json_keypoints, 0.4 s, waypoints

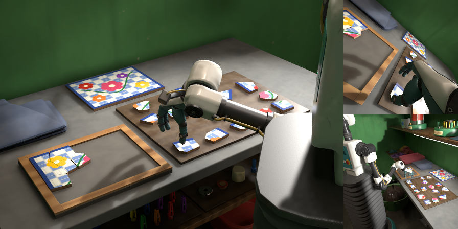R 397 -346 915, 1 0 -100, 76 -64 1, 63, tips 15 8 124, 23 86 126, 6 86 126, -10 40 66, -22 39 59. Base. Camera 111 720 1599, 23 -84 -49, -97 -26 -1
{"arm": {"points": [396.0, -345.8, 1034.9, 365.3, -319.5, 914.5, 428.7, -372.9, 915.2], "thumb": [14.7, 7.8, 124.3], "index": [23.5, 86.0, 125.5], "middle": [6.3, 85.5, 125.7], "ring": [-10.3, 40.5, 65.8], "little": [-21.8, 39.4, 59.5]}, "base": [0.0, 0.0, 0.000]}

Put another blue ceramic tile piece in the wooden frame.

{"arm": {"points": [365.2, -364.2, 1026.0, 335.1, -335.6, 906.0, 394.3, -394.1, 906.1], "thumb": [14.8, 7.7, 124.3], "index": [23.3, 86.2, 125.5], "middle": [6.3, 85.7, 125.7], "little": [-21.5, 39.4, 59.6]}, "base": [-0.1, -0.1, 0.000]}
